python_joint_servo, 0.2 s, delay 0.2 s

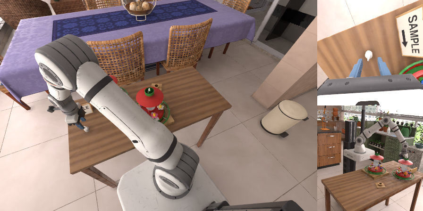R joints -29 42 99 1 39 -40, 548 278 71, 0 1 -100, 93 -36 0, 42. Torso joints 476. Base. Head -31 52. Camera -12 111 740, 53 -32 -79, -51 -86 0
arm.servo_j([-0.514, 0.737, 1.720, 0.011, 0.680, -0.694])
arm.gripper.move(0.042)
torso.move(0.476)
base.move(0.000, 0.000, 0.000)
head.move(-0.540, 0.906)

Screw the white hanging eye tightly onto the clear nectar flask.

arm.servo_j([-0.521, 0.787, 1.725, 0.012, 0.625, -0.688])
head.move(-0.538, 0.907)
